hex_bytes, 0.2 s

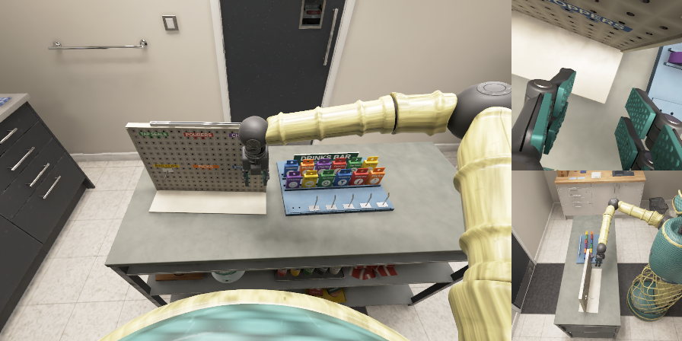R 0 605 538, 1 98 18, 100 -2 3, 50. Base. Camera 794, 0 73 69, 100 0 0

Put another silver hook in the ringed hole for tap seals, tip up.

7E6A4288680A6847D48D6800800800
